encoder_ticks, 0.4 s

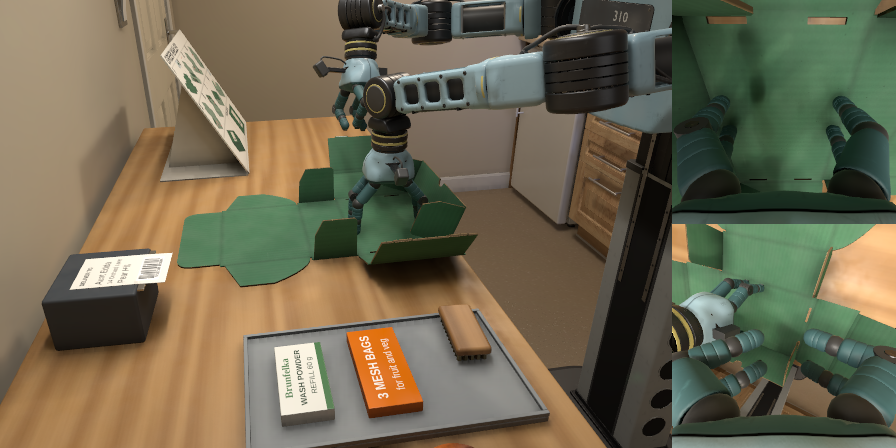R joints 82 34 -75 87 -89 82 -52, 536 -73 1017, 8 34 -94, 25 -91 -31, 34, tips 19 -25 109, 19 25 110, -19 25 109, -19 -25 109. L joints 89 18 -104 78 -89 76 59, 514 54 895, 1 0 -100, 100 0 1, 106, tips 19 59 131, 19 -64 130, -19 -64 130, -19 59 131. Torso joints 711. Base. Camera 738 911 1322, -14 -89 -44, -99 16 -2
2978,2431,1199,3036,1038,2976,1455,34,19,-25,109,19,25,110,-19,25,109,-19,-25,109,3057,2253,870,2930,1040,2910,2724,106,19,59,131,19,-64,130,-19,-64,130,-19,59,131,711,0,0,2048

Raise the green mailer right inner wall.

2931,2296,1243,2690,1082,2883,1090,34,19,-25,109,19,25,109,-19,25,109,-19,-25,109,3040,2233,870,2876,1046,2908,2691,103,19,60,132,19,-59,131,-19,-60,132,-19,60,131,710,0,0,2048
